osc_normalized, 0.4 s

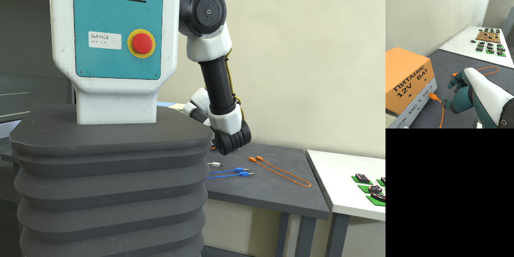R 434 -523 124, 52 -27 -81, -46 -89 0, 17, tips 16 25 125, 15 69 125, 6 44 74, -10 40 66, -22 39 59. Base. Camera -570 63 395, 90 -38 -23, -38 -92 6

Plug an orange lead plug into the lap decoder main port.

[0.003, 0.003, 0.000, 0.000, 0.000, 0.000, 0.65, 0.000, 0.000, 0.000, 0.000, 0.000, 0.000, 0.000, 0.000, 0.000, 0.000, 0.000, 0.000, 0.000, 0.000, 0.000, -0.368, -0.278, 0.122]
